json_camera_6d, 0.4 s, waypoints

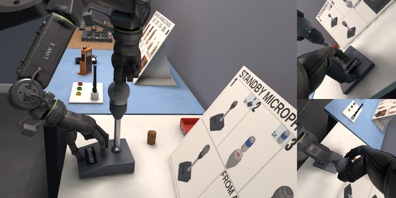R -68 -21 668, -6 100 -6, -6 6 100, 45, tips 13 13 104, 20 70 106, 5 70 105, -8 34 48, -18 35 43. L -141 129 712, 18 87 46, -98 22 -3, 44, tips 13 -11 105, 20 -68 105, 6 -68 105, -8 -34 55, -18 -33 50. Base. Camera 448, 8 -92 -40
{"right": {"position": [-0.068, -0.021, 0.668], "rotation": [-0.996, -0.065, -0.056, -0.060, 0.057, 0.997], "gripper": 0.045, "thumb": [0.013, 0.013, 0.104], "index": [0.020, 0.070, 0.106], "middle": [0.005, 0.070, 0.105], "ring": [-0.008, 0.034, 0.048], "little": [-0.018, 0.035, 0.043]}, "left": {"position": [-0.141, 0.129, 0.712], "rotation": [0.128, 0.445, -0.887, -0.976, 0.217, -0.031], "gripper": 0.044, "thumb": [0.013, -0.011, 0.105], "index": [0.020, -0.068, 0.105], "middle": [0.006, -0.068, 0.105], "ring": [-0.008, -0.034, 0.055], "little": [-0.018, -0.033, 0.050]}, "base": [0.000, 0.000, 0.000]}

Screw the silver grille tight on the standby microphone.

{"right": {"position": [-0.065, -0.021, 0.667], "rotation": [-0.433, -0.388, 0.813, 0.770, 0.310, 0.558], "gripper": 0.030, "thumb": [0.014, 0.031, 0.101], "index": [0.019, 0.057, 0.104], "middle": [0.005, 0.057, 0.102], "ring": [-0.008, 0.034, 0.048], "little": [-0.018, 0.034, 0.044]}, "left": {"position": [-0.141, 0.133, 0.715], "rotation": [0.130, 0.446, -0.886, -0.977, 0.208, -0.039], "gripper": 0.045, "thumb": [0.013, -0.011, 0.105], "index": [0.019, -0.068, 0.105], "middle": [0.005, -0.069, 0.106], "ring": [-0.009, -0.034, 0.055], "little": [-0.018, -0.033, 0.049]}, "base": [0.000, 0.000, 0.000]}
